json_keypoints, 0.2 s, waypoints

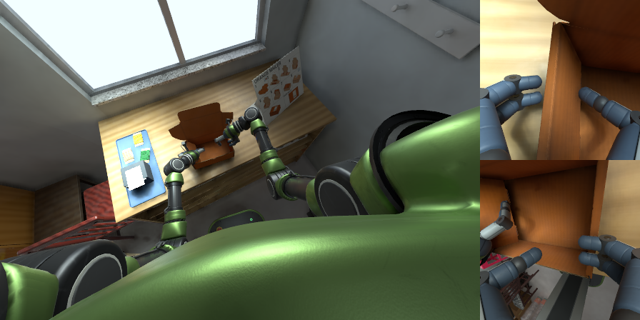R 537 -62 869, 1 44 -90, 13 -89 -43, 44, tips 0 -31 129, 12 30 130, -12 30 130. L 578 127 816, 67 4 -75, 10 -100 3, 44, tips 0 32 130, 12 -30 131, -12 -29 131. Base. Camera 86 -17 1646, 40 -12 -91, -29 -96 0
{"right": {"points": [536.0, -114.2, 977.0, 532.8, -33.1, 882.9, 541.3, -90.6, 855.1], "thumb": [0.0, -31.2, 129.3], "index": [11.5, 30.0, 130.3], "middle": [-11.5, 30.5, 130.0]}, "left": {"points": [498.2, 121.8, 905.3, 581.0, 94.9, 816.7, 574.9, 158.9, 815.0], "thumb": [0.0, 31.8, 130.3], "index": [11.5, -30.0, 130.8], "middle": [-11.5, -29.5, 130.6]}, "base": [0.0, 0.0, 0.000]}

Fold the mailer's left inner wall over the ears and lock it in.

{"right": {"points": [535.1, -117.3, 963.4, 530.4, -28.3, 874.3, 540.8, -96.0, 839.3], "thumb": [0.0, -31.5, 129.4], "index": [11.5, 29.9, 130.9], "middle": [-11.5, 57.0, 135.0]}, "left": {"points": [498.0, 122.5, 905.5, 581.0, 94.9, 817.3, 575.3, 158.7, 815.2], "thumb": [0.0, 31.1, 129.8], "index": [11.5, -29.9, 130.9], "middle": [-11.5, -30.2, 130.6]}, "base": [0.0, 0.1, 0.000]}
